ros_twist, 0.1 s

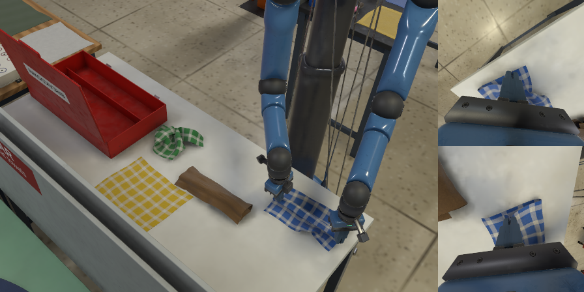R 393 -187 41, -13 12 -98, -74 65 18, 3. L 559 -6 44, 1 0 -100, 11 -99 1, 2. Base. Camera 1374 -416 1305, -69 1 -72, -1 100 3

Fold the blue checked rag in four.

right_twist: {linear: {x: 0.022, y: -0.024, z: -0.053}, angular: {x: 0.16, y: 0.19, z: 0.01}}
right_gripper: {position: 0.006}
left_twist: {linear: {x: 0.025, y: -0.026, z: -0.068}, angular: {x: 0.00, y: 0.00, z: 0.00}}
left_gripper: {position: 0.000}
cmd_vel: {linear: {x: 0.000, y: 0.000}, angular: {z: 0.00}}
